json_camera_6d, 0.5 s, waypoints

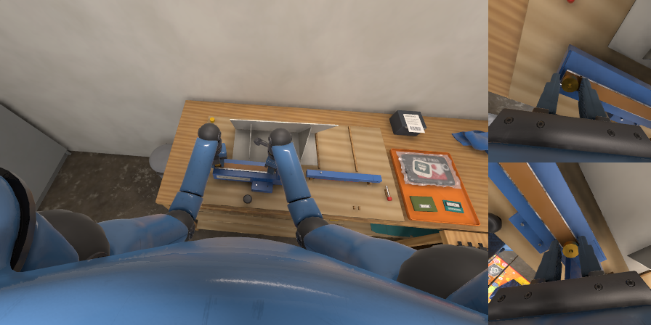R 124 24 896, 1 47 88, 44 -79 42, 29. L -118 5 907, 0 46 89, 99 -15 7, 32. Base. Camera 1711, 0 -46 -89
{"right": {"position": [0.124, 0.024, 0.896], "rotation": [-0.896, -0.389, 0.215, 0.444, -0.794, 0.415], "gripper": 0.029}, "left": {"position": [-0.118, 0.005, 0.907], "rotation": [-0.167, -0.874, 0.457, 0.986, -0.150, 0.074], "gripper": 0.032}, "base": [0.000, 0.000, 0.000]}

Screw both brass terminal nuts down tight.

{"right": {"position": [0.122, 0.024, 0.895], "rotation": [-0.991, 0.121, -0.062, -0.136, -0.878, 0.459], "gripper": 0.029}, "left": {"position": [-0.118, 0.005, 0.907], "rotation": [-0.167, -0.874, 0.457, 0.986, -0.150, 0.074], "gripper": 0.032}, "base": [0.000, 0.000, 0.000]}
